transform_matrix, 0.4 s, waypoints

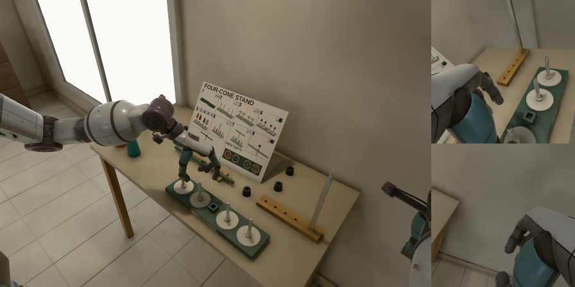R 776 -497 242, -1 -1 -100, 100 0 -1, 20, tips 24 30 133, 25 87 135, 9 54 93. L 568 57 137, -10 -18 -98, -86 51 -1, 50, tips 25 -15 149, 26 -108 153, 7 -63 125. Base. Camera 204 -492 789, 49 62 -61, 79 -61 1
right matrix: -0.004 1.000 -0.007 0.776 1.000 0.004 -0.006 -0.497 -0.006 -0.007 -1.000 0.242; gripper: 0.020; thumb: 0.024 0.030 0.133; index: 0.025 0.087 0.135; middle: 0.009 0.054 0.093
left matrix: -0.505 -0.858 -0.096 0.568 -0.838 0.514 -0.184 0.057 0.207 -0.013 -0.978 0.137; gripper: 0.050; thumb: 0.025 -0.015 0.149; index: 0.026 -0.108 0.153; middle: 0.007 -0.063 0.125
base: 0.000 0.000 0.000

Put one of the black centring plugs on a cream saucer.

right gripper: 0.021; thumb: 0.024 0.029 0.133; middle: 0.009 0.054 0.092
left gripper: 0.119; thumb: 0.021 0.013 0.152; index: 0.033 -0.129 0.154; middle: 0.009 -0.130 0.154
